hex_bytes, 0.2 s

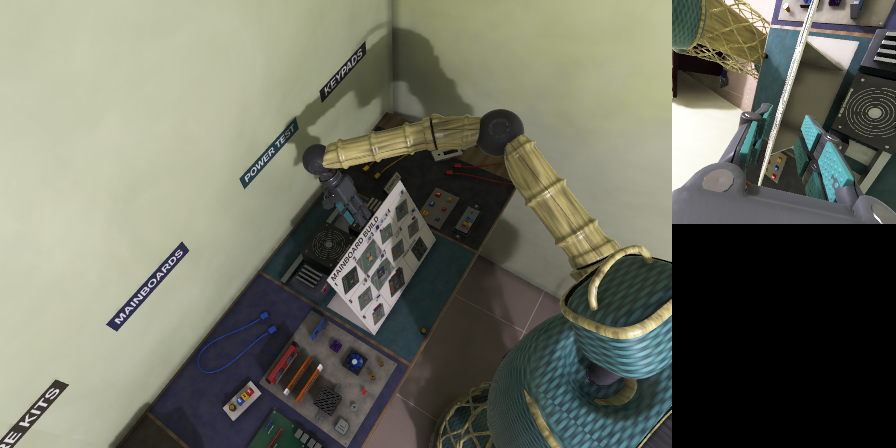R -74 1210 777, 41 87 -29, -71 50 49, 41. Base. Camera 1513, -10 85 53, 99 11 0

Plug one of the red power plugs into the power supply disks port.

8197EA8C281F7FF800BC1800800800
